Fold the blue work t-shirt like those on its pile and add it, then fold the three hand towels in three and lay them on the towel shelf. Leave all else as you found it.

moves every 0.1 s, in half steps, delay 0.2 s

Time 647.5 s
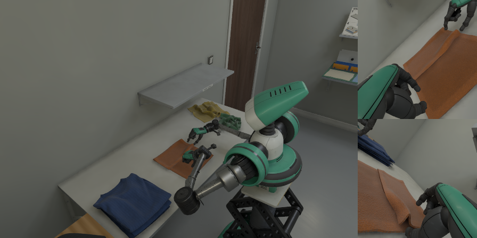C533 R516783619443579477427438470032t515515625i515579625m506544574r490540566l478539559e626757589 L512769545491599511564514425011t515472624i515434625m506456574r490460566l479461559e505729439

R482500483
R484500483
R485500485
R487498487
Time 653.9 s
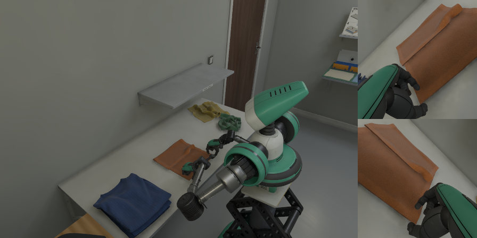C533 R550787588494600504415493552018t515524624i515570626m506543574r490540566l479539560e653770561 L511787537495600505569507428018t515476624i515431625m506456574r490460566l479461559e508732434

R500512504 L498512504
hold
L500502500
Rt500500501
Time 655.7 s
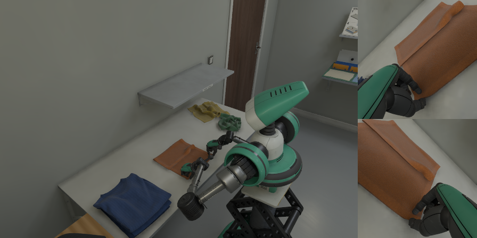C533 R549790590494600504415493552001t515533625i516555626m506543574r490540566l479539560e652770561 L509790539495600505569507428001t515464625i516441626m506456574r490460566l479461559e508734436

R496510504t502525490i504475490r500500497 L496506502i501507498
R496510502t503527489i505475488m500500497l501500497 L496506502t499495500i501507498
R496510502m500500497r500500497 Lt500493499i500502499
Rm500500497r500500497l501501498
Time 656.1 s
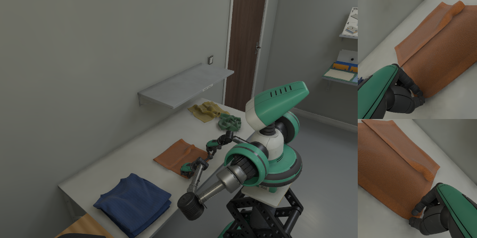C533 R548790591494600504415493552000t515535625i518552626m506543572r490540564l478539558e651770561 L509790540495600505569507428000t515460625i516448626m506456574r490460566l479461559e508734436

Rm500500497l501500498 Lt501489496i502511496m500500499r500500499
Ri505476489m500500497r500500497l500500498 Lt502481492i504520491m500500497r500500497l500500498
Rm500500497l500500498 Lt503474488i505526487l501500497
Rm500500497r500501497l500500498 L498506500m500500497r500500497
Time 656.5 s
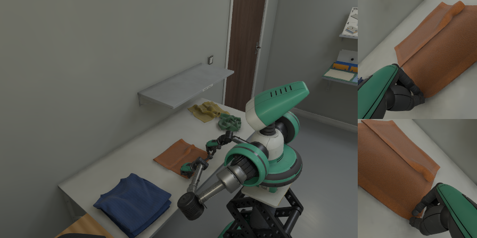C533 R548790591494600504415493552000t515536625i516552626m506544568r490540561l479540555e651770562 L509790540495600505569507428000t515460626i517450625m506456573r490460565l479461559e508735436

Rm500500497l500501498 Lm500500497r500500497l501499497
Rm500501498r500501498l500501498 Lm500500497r500500497
Rm500501498 Lm500500497r500500497l500500498
R498504502r499501499l500501499 L496500502m500500497r500499497l500500498
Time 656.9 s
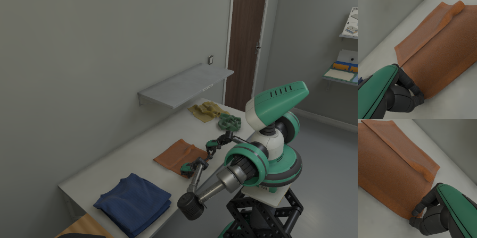C533 R548790591494600504415493552000t514536625i516552626m506544564r490541558l479540553e651770562 L509790540495600505569507428000t514459625i517451625m506456569r490460561l479460555e508735436

R498498504l500501499 L496492502m500500497l500500498e494492505
R496490504r500501499 L494484505m500500497r500499498l500499498
R494480505r500502499 L494478505m500500497r500499498
R494474505 L494474505t505475489m500499498l500499499
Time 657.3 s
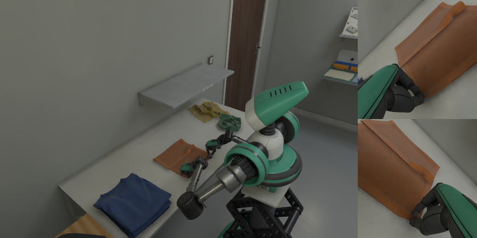C533 R547789591494600504415493552000t515536625i517552626m506545563r490542557l478542551e650770562 L508789540495600505569507428000t513459625i517451625m506456566r490459558l479460553e508734437

R494472505 L494472505r499499499l500499499
R494474505 L494472505m500499499r499499499l500499499
R494474505 L494474505
R496478504 L496478502t502498500i499498501m500501504r500500503l501501503
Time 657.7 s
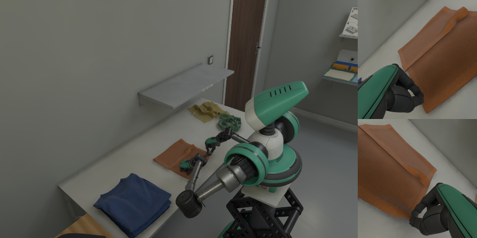C533 R546783592494600504415493552000t515536625i517551626m506545563r490543556l478542551e647770564 L507783541495600505569507428000t513459625i517452625m506455563r490458557l478459551e506732438

R496482502 L498484502m500501507r500501506l501502505
R498490502 L498492502t503491497i501506498m500501508r500501506l501502505
Lt503484494i503513495m500499499r500499499l500499499
R500500500500502500500 Lt501493497i501506498m500500497r500499497l500499498
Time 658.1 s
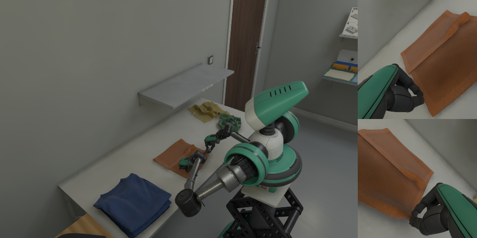C533 R545780593494600504415493552000t515536625i517551626m506545563r490543556l478542551e645770565 L506780542495600505569507428000t514460625i517448626m506456568r490459561l479460555e506731438

Lt501496499i500503499
Lt501496498i499504498m500501500r500501500
Lm500500501r500500501l501500501
Lr500500501
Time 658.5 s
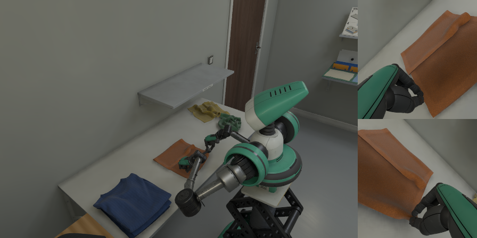C533 R545780593494600504415493553000t515536625i517551626m506545563r490543556l478542551e644770565 L506780542495600505569507428000t514459625i517448626m506456566r490458559l478459554e506731438

Li501503499m500500501r500500501
L502500500t501503500i500496501m500500502r500500502l500500501
L506502499498500498500t501516501i499483502m500500505r500502503l501502503
L508506499t501524500i498475500m500500506r500501505
L508508499498500496500t500521500m500500505l500501504
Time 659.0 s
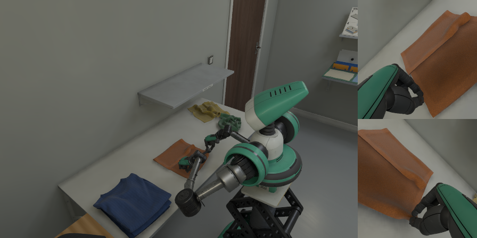C533 R545780593494600504415493553000t515536625i517551626m506545563r490543556l478542551e644770565 L506780542495600505569507428000t514460624i517448626m506456568r490459561l479459555e506731438

L510508501496500496500r500500502l500500502
L510508501496500496500t500504500r500500501
L508510501496500496500r500500501l500500501
L506512499496498496500
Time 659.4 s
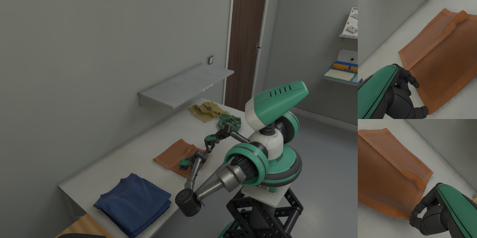C533 R545780593494600504415493553000t515536625i517551626m506545563r490543556l478542551e644770565 L508781542498600502570503428028t514483624i516424626m506456574r490460565l479461559e506732439

L504514500
L502514500500500498500t501499500i500501500
L500516500
L500516500
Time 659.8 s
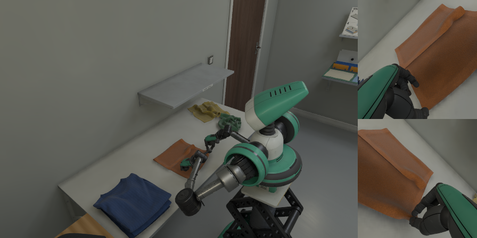C533 R545780593494600504415493553000t515536625i517551626m506545563r490543556l478542551e644770565 L510784542500600500570500429029t514484625i515423626m506456574r490460566l479461560e506733441

L500516500
L500514500
L500514500
L500512500
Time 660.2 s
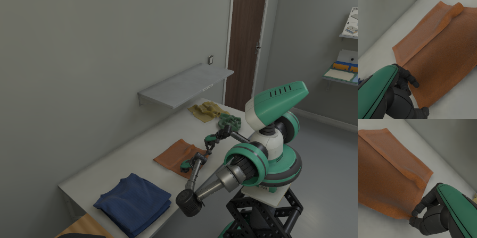C533 R545780593494600504415493553000t515536625i517551626m506545563r490543556l478542551e644770565 L510787542500600500570500428028t515483625i516423626m506456574r490460566l479461560e507734440

L500512500
L500510500
hold
hold
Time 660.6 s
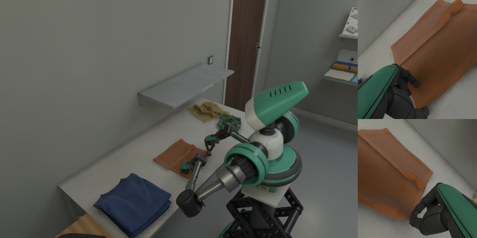C533 R545780593494600504415493553000t515536625i517551626m506545563r490543556l478542551e644770565 L509790542500600500570500428028t515483625i516424626m506456574r490460566l479461560e507735440

Li500499500
Lt500495500i500505500
hold
L500504500t500495500
L498506500t500495500i500505500
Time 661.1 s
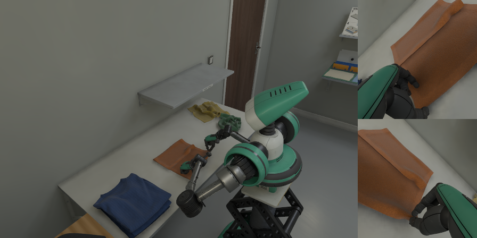C533 R545780593494600504415493553000t515536625i517551626m506545563r490543556l478542551e644770565 L509790542500600501570501428027t515482625i515425625m506456574r490460566l479461560e507735440

L498506500i500505500
Lt500495500i500505500
L500506500t500495500i500506500
L498506500t500495500i500506500
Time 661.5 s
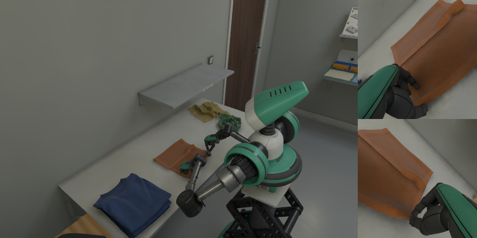C533 R545780593494600504415493553000t515536625i517551626m506545563r490543556l478542551e644770565 L509790543500600501570501428018t515476625i515429626m506456574r490460566l479461560e507735441

Lt499495500i500507500
L500506500t499495500i500507500
L500506500t500495500i501507500
L498508500t500495500i501508500
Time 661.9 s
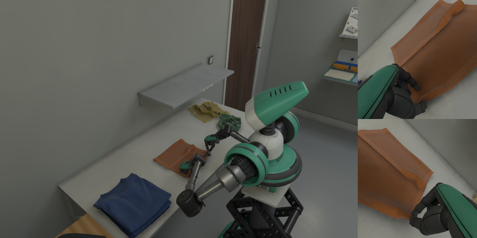C533 R545780593494600504415493553000t515536625i517551626m506545563r490543556l478542551e644770565 L508790543500600501570501428011t515470625i515433626m506456574r490460566l479461560e507736441

Lt500495499i501509499
L500508498t500495500i501509499
L500508500t500495500i501503499
L500508500t500495500e497496506
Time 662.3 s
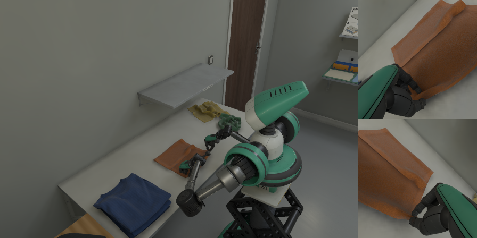C533 R545780593494600504415493553000t515536625i517551626m506545563r490543556l478542551e644770565 L508790544500600501570501428002t515465625i515440627m506456574r490460566l479461560e507736442

L500508500t499493499
Lt499492499
L500508500t499492499i500501500
Lt500494498i501505499
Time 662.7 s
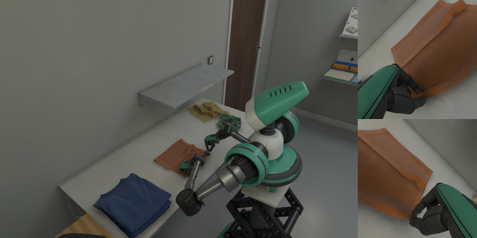C533 R545780593494600504415493553000t515536625i517551626m506545563r490543556l478542551e644770565 L507790544500600501570501428000t516461625i516442626m506456574r490460566l479461560e506735442

Lt501486494i502514495m500500498r500500498l500499498
L498508500t502478490i504522491m500500497r500500497l501500497
Lt502475489i504524490m500500497l501500497
Lm500500497r500500497l501499497
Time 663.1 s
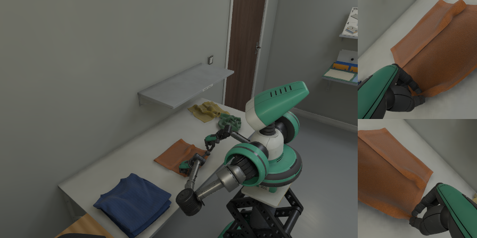C533 R546780593494600504415493553000t515536625i517551626m506545563r490543556l478542551e644770565 L507790544500600501570501428000t516459625i516442626m506456574r490460566l478461559e506735442

Lm500500497r500500497l501499497
Lm500500497r500500497
Lm500500497r500500497l500500498
L502502498m500500497l500500498
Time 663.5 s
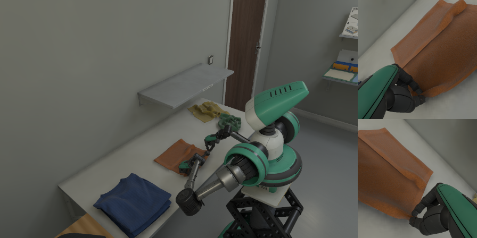C533 R545780593494600504415493553000t515536625i517551626m506545563r490543556l478542551e644770565 L507790544500600501570501428000t517459625i517444626m506456570r490460562l479460555e506735442

L502496498m500500497r500499497l500500498
L500486500500500500500m500500497l500499498
L498476502500500502500m500500497
L498470502502500502500m500499498r499499499
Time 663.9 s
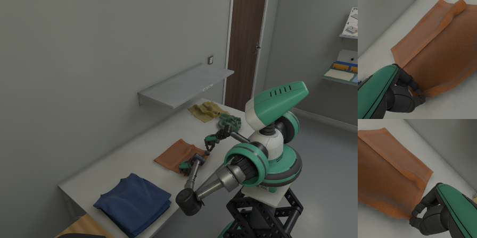C533 R545780593494600504415493553000t515536625i517551626m506545563r490543556l478542551e644770565 L507789544500600500570500428000t517459625i518444626m506456566r490459558l479460553e506735442

L498470502502500502500m500499498r499499499l500499499
L496472502502500502500
L498476502r500499499
L498484500
